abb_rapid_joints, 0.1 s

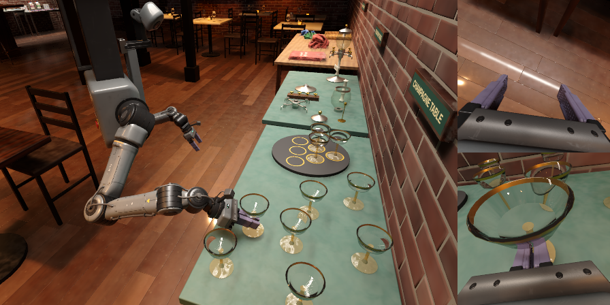R joints -44 25 75 119 -48 -21 -115, 267 -715 786, 77 -47 -44, -52 -85 0, 9. L joints -1 26 0 104 -66 -50 -136, 468 255 530, 42 -25 -87, -54 -84 -2, 94. Torso joints 170. Base. Camera -103 -1234 1450, 40 75 -53, 88 -48 -1
T_ROB_R: MoveAbsJ [-43.7,25.4,75.4,118.8,-48.3,-20.5,-115.4], vmax, fine, tool0;
T_ROB_R: g_MoveTo 8.6;
T_ROB_L: MoveAbsJ [-0.7,25.5,-0.4,103.9,-66.1,-49.6,-135.6], vmax, fine, tool0;
T_ROB_L: g_MoveTo 94.0;
Set_torso [170.5];
Set_base [0.0,0.0,0.0];

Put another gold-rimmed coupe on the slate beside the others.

T_ROB_R: MoveAbsJ [-42.8,28.7,74.7,123.2,-50.8,-24.8,-108.9], vmax, fine, tool0;
T_ROB_R: g_MoveTo 0.2;
T_ROB_L: MoveAbsJ [-0.6,25.5,-0.5,103.9,-66.1,-49.6,-135.6], vmax, fine, tool0;
Set_base [-0.1,-0.1,0.0];
